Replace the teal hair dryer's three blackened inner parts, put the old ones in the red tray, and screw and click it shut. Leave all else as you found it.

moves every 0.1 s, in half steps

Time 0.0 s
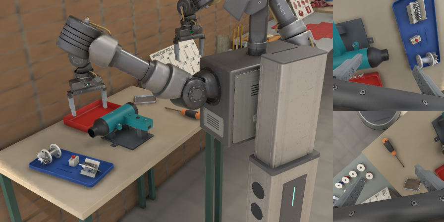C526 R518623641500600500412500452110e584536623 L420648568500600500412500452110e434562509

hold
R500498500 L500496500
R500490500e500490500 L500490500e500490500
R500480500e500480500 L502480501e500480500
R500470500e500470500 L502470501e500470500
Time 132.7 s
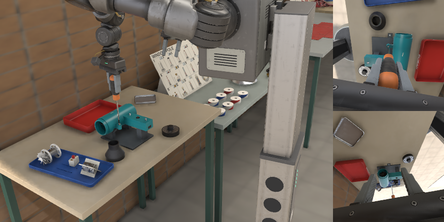C526 R497630669477585453590500455054e573556709 L443635584500600499440501580029e438532533

L499498502500620500500
L500500500500622500500
L502500501500620500500e503492503
L502500501500618500500
L502500501500620500500e499500498
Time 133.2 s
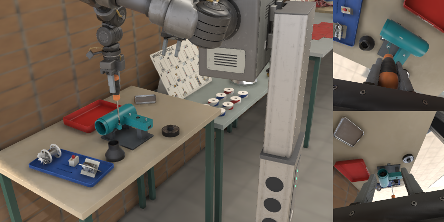C526 R497630669477585453590500455054e573556709 L444635584499600499546501589029e440528535

L502498501500618500500e497502495
L500500500500618500500e497502495
L499500502500620500500
L502500501500620500500e499502498
L502498499500620500500
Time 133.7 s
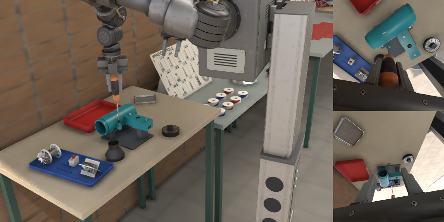C526 R497630669477585453590500455054e573556709 L444635585499600501600501498029e439528534

L502500499500614500500e495506494
L502506499500588500500
L501512498500552500500
L500508500498496499500
L499504502500446500500
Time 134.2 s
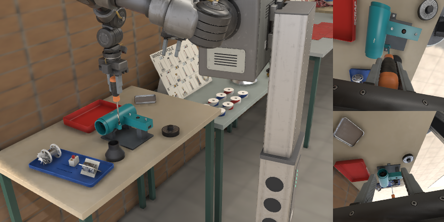C526 R497630669477585453590500455054e573556709 L444636584499600501582501442029e439529534

L500504500500408500500
L498504499502388499500
L498504499502378499500
L498504499502378499500
L498504499500378500500e492522491
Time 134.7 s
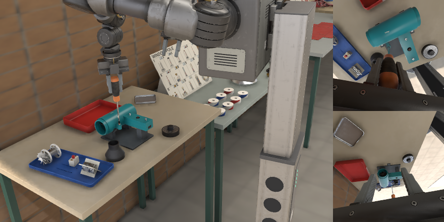C526 R497630669477585453590500456054e573556709 L444636584499600500593501536029e436536532

L498504499500378500500
L500504500500376500500e495520496
L501504498502376501500e495516494
L499504498502376501500
L499504498502376499500
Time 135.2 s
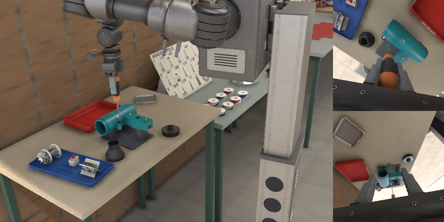C526 R497630669477585453590500456054e573556709 L444636584499600499508501600029e435540531

L499504498502378501500e496508493
L500504500500378500500e499500498
L502504501500376500500e499500498
L502504501500376500500e499502498
L502504501502378501500
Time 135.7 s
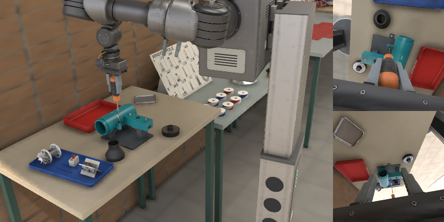C526 R497630669477585453590500455054e573556709 L444636584501600499413501550029e435541530

L501504498502378501500e498502493
L500504500502378501500
L500504500500378500500e496512493
L502504501500376500500e497508495
L500504500500384500500e499502498
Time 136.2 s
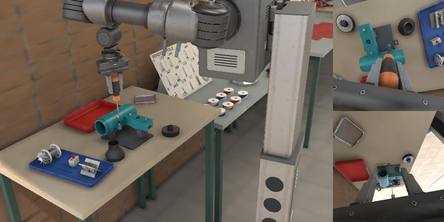C526 R497630669477585453590500455054e573557709 L444636584501600500417501444029e434543528

L500504500500426500500
hold
L500504500500494500500
hold
hold
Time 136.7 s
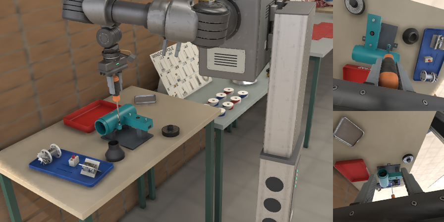C526 R497630669477585453590500455054e573556709 L444636584501600500439501421029e434543528

L501496498500516500500
L499490498500538500500
L499490498500572500500e504476501
L498494499500602500500e507472506
L498498499500618500500
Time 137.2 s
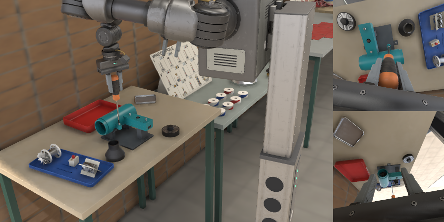C526 R497630669477585453590500456054e573556709 L444634584501600500408501460029e435539529

L498498499500620500500e508472509
L499500502500620500500
L498500501500618500500
L498500499500620500500e511478514
L498498499500620500500
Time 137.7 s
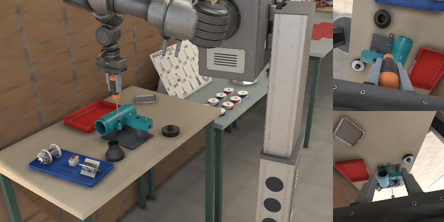C526 R497630669477585453590500455054e573556709 L443634584500600499424501565029e437533532

L500498500500620500500e513474514
L499498502500618500500
L501500502500618500500e507488506
L501500502500620500500
L500500500500620500500e500500500
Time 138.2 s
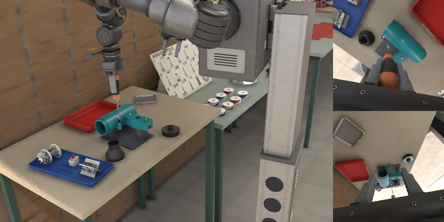C526 R497630669477585453590500455054e573556709 L443634584499600499525501597029e440528535

L500498500500620500500
L502500501500620500500e497502495
L502500501500620500500
L502500501500620500500e497502495
L502498501500620500500e497502495
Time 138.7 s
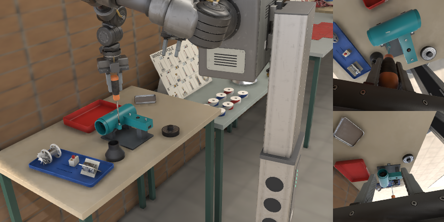C526 R497630669477585453590500456054e573556709 L444634585499600500598501519029e440528534

L502500499500618500500e497502495
L502500499500614500500e499502498
L501506498500588500500
L501512498500550500500
L500508500500496500500
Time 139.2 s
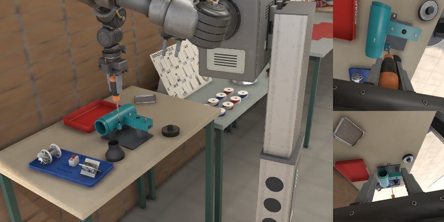C526 R497630669477585453590500456054e573556709 L444635584500600501580501440029e439529534

L499504502500446500500
L498504501501408498500
L498504499501386498500
L498504499502378501500
L500504500502376501500e492524493
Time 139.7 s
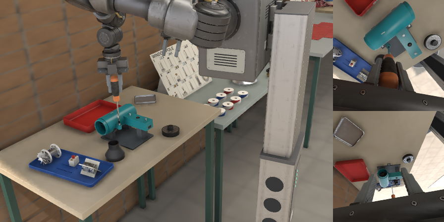C526 R497630669477585453590500455054e573556709 L444636584499600500599501514029e437534532

L498504499500378500500
L498504499500378500500
L498504499502378501500e492522491
L499504498502376501500e494514492
L499504498502376501500
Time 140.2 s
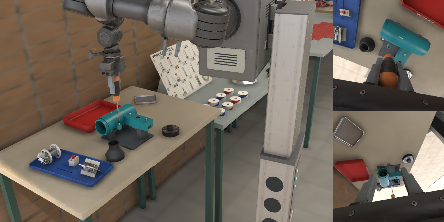C526 R497630669477585453590500455054e573556709 L443636584499600499530501595029e436539531

L501504498502376501500
L501504498502376501500e496514493
L500504500500378500500e499502498
L500504500500378500500e499504498
L501504498502378501500e499498496
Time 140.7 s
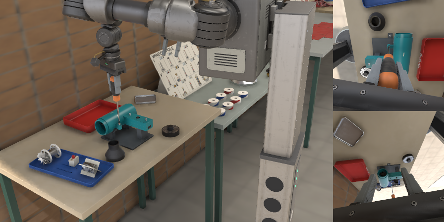C526 R497630669477585453590500456054e573556709 L444636584500600498435501576029e435542530

L501504498502376501500
L500504500500376500500e497504495
L500504500500376500500e499500498
L502504501500376500500
L502504501500376500500
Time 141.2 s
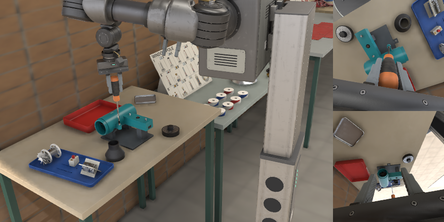C526 R497630669477585453590500455054e573556709 L444635584501600500403501474029e434542529

L500504500500386500500e496514493
L500504500500426500500
L500504500500472500500
hold
hold
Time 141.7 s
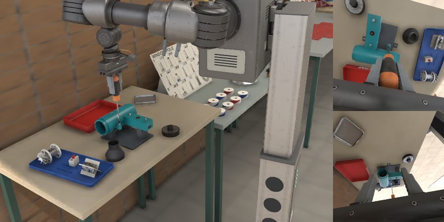C526 R497630669477585453590500456054e573557709 L444635584501600500439501421029e434544528

L501496498500516500500
L501490498500538500500
L498490499500572500500e505474506
L500494500500602500500e506470508
L501498498500616500500
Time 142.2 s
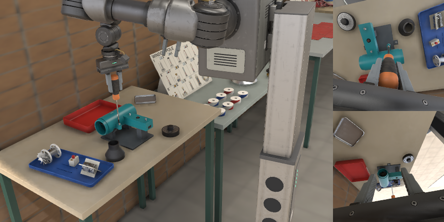C526 R497630669477585453590500455054e573556709 L444634584501600500413501451029e435540529

L498500499500618500500
L496500499500620500500e508476509
L498498499500620500500
L498498501500620500500e511470512
L499498502500618500500
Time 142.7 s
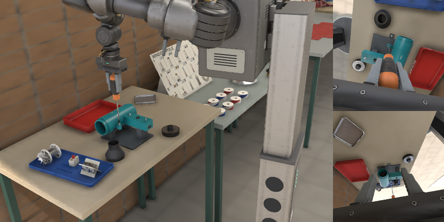C526 R497630669477585453590500456054e573556709 L443634584500600499424501565029e437534532

L500498500500618500500
L499500502500620500500e511476512
L499500502500620500500
L500500500500618500500e505492506
L500500500500618500500
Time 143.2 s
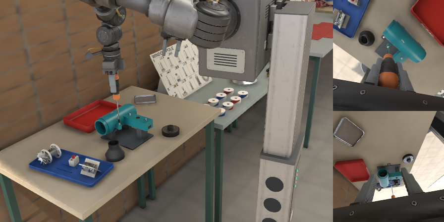C526 R497630669477585453590500455054e573556709 L443634584499600499525501597029e439529534

L502500501500620500500e499500498
L502498501500620500500
L502500501501618498500e499500498
L502500501501620498500e499502498
L502500501500620500500e497504495
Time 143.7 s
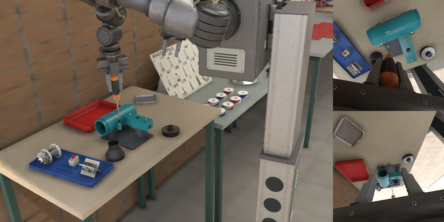C526 R497630669477585453590500455054e573556709 L444634585499600500598501520029e439528534

L502498499500620500500
L502500499500614500500e502494501
L501506498500586500500e495510496
L501512498500552500500
L500508500500496500500
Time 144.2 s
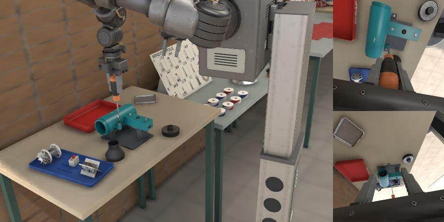C526 R497630669477585453590500455054e573556709 L444636584500600501579501438029e439529534

L500504500500446500500
L498504499500408500500
L498504499501388498500
L498504499501380498500
L498504499500378500500
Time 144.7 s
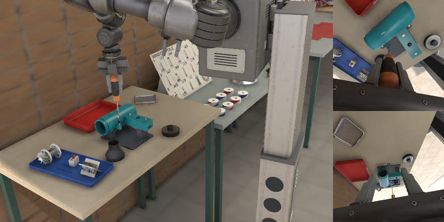C526 R497630669477585453590500455054e573556709 L444635584499600500600501503029e437535532

L500504500502378501500
L501504498502376501500e494518492
L498504499502376501500
L498504499501378498500e495516494
L498504499501378498500
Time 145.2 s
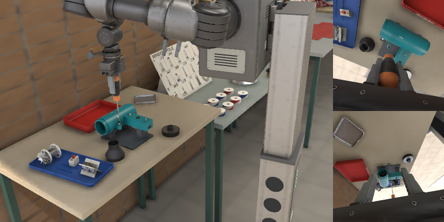C526 R497630669477585453590500456054e573556709 L443635584499600499530501595029e435539531

L501504498502376501500e494520492
L501504498502376501500e497506495
L501504498502378501500
L502504501500376500500e499502498
L500504500500376500500
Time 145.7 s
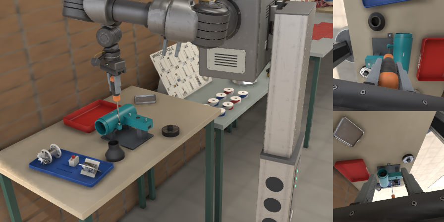C526 R497630669477585453590500455054e573556709 L444635584500600499435501576029e435542530

L502504501500378500500e499504498
L502504499502378501500e499496496
L502504499502376501500
L500504500500378500500e497504495
L499504502500378500500e499500498
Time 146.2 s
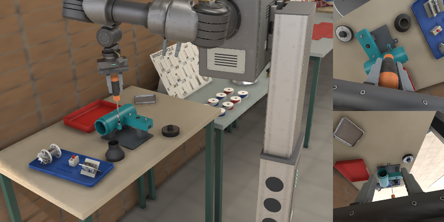C526 R497630669477585453590500455054e573556709 L444635584501600500407501464029e434542529

L502504501500384500500
L502504501500426500500
hold
hold
L501504498500498500500
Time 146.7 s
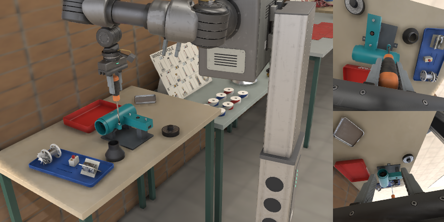C526 R497630669477585453590500455054e573556709 L444635584501600500439501421029e434544528

hold
L500504500500498500500
L500502500500502500500
L500496500500516500500
L498490499500538500500
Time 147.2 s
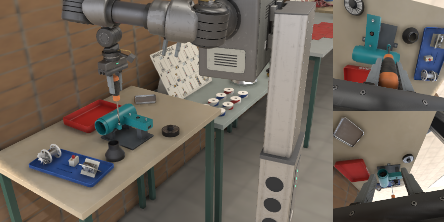C526 R497630669477585453590500455054e573556709 L444635584501600500437501422029e434543528

L498490499500572500500e505472504
L501494498500602500500
L501498498500618500500
L498498499500620500500
L496500499500618500500e509472511
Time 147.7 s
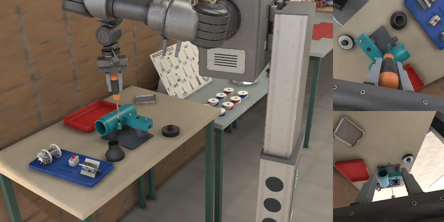C526 R497630669477585453590500455054e573556709 L444634583501600499400501504029e435538530

L498498501500618500500
L499498502500620500500
L499500502500620500500
L499500502500618500500e511474512
L500498500500620500500
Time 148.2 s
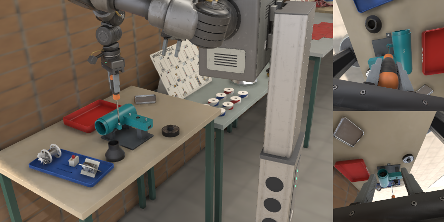C526 R497630669477585453590500455054e573556709 L443634584500600499449501586029e438531533

L500498500500620500500
L500500500500618500500e503492503
L500500500500620500500
L502500501500622500500e500500500
L501500502500620500500
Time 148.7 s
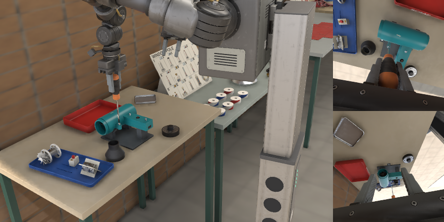C526 R497630669477585453590500455054e573556709 L444634584499600500565501576029e440528534

L502500501500620500500e497504495
L502498501500618500500
L502500499500620500500e497502495
L502498501500620500500
L501500498501616498500e499502498
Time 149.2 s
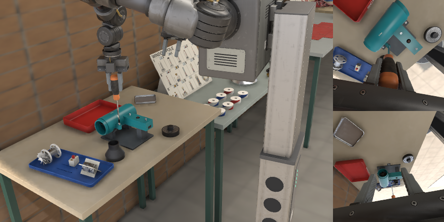C526 R497630669477585453590500456054e573556709 L444634584499600501599501487029e440527534

L501506498500588500500e495512496
L501512498500550500500
L500508500500494500500
L499504502500446500500
L499504502500410500500
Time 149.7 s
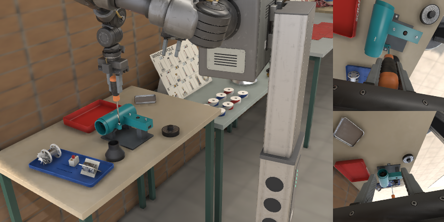C526 R497630669477585453590500455054e573556709 L444635584500600501585501447029e438530533

L498504499500388500500
L498504499502378501500
L498504499502378501500
L498504499502378501500
L498504499502376501500e493520494
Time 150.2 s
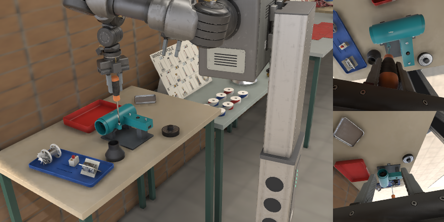C526 R497630669477585453590500455054e573556709 L444635584499600500583501556029e436537531

L498504499502378499500e497512497
L498504499502378501500
L501504498502378501500
L499504498502376501500e493526489
L499504498502376499500e499502496
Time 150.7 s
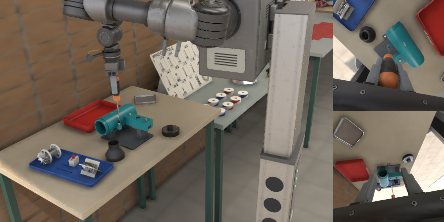C526 R497630669477585453590500456054e573556709 L443635584499600499485501599029e435542530

L501504498502378501500
L502504501500378500500e500500500
L500504500500378500500e499498498
L502504501500376500500
L502504499500378500500e497504495
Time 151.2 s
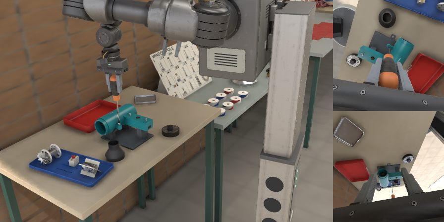C526 R497630669477585453590500455054e573556709 L444635584501600499408501540029e434542529

L501504498502378501500
L500504500502378501500e498500493
L502504501500376500500e500502500
L501504502500384500500
L500504500500426500500
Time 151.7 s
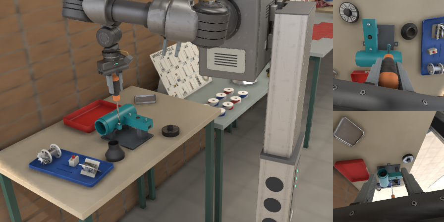C526 R497630669477585453590500455054e573556709 L444635584501600500431501428029e434543528

hold
hold
hold
R495504490503496503508 L500498500
R487508480507490504500 L500492500
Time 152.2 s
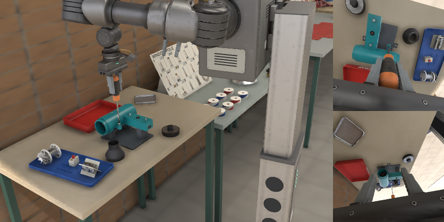C526 R496630669477585453590501456054e573556709 L444635584501600500439501421029e434544528

R477514464511482505500 L499480496
R468520447517474507500 L496470484e499472483
R458526429521466508500e411500482 L489468466
R454528417524460509500e393498473 L482472442
R450530414526458510500e386498462 L474482419
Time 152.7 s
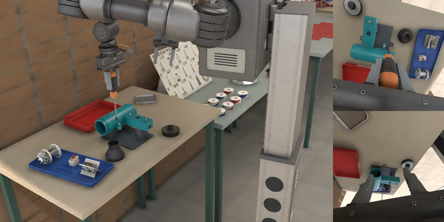C526 R487636654482591462598512483062e553557705 L442628577501600500439501421029e432538520

R448530414525458507500 L469490401e489478409
R448530416523456507500 L467494394e494472400
R450528416523456507500 L469496393e498484399
R452530417522456504500 L471498393e502494394
R452530417522456502500 L469496395e508498396
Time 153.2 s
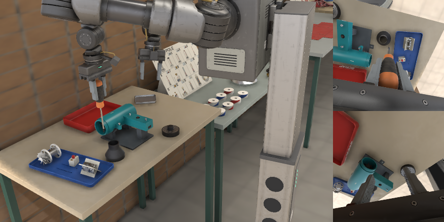C526 R473644631490597477595517527062e521557688 L433627549501600501439501421029e431534493

R450530416520456502500 L470496404e512500410
R450528416521454500500 L476498418e514500425
R451530419519454499500 L484500443
R452528421519454499500 L489498466
R458526431516460496500 L496498484
